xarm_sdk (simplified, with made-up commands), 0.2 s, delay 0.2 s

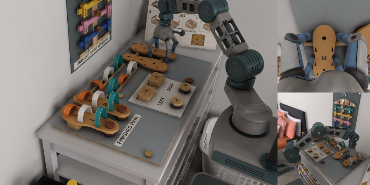R 595 -351 33, 0 0 -100, 67 74 0, 107, tips 0 -63 158, 62 0 157, 0 63 158, -62 0 157. Base. Camera 37 1078 876, 34 -73 -59, -88 -47 6
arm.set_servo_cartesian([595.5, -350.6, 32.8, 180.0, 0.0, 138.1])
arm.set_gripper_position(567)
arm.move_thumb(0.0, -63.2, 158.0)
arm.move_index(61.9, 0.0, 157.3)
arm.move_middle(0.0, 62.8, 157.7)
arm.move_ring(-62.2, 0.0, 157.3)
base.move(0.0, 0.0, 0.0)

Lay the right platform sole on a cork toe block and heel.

arm.set_servo_cartesian([595.5, -350.4, 32.8, 180.0, 0.0, 138.1])
arm.set_gripper_position(470)
arm.move_thumb(0.0, -51.9, 156.6)
arm.move_index(48.5, 0.0, 156.5)
arm.move_middle(0.0, 50.8, 156.9)
arm.move_ring(-48.9, 0.0, 156.2)
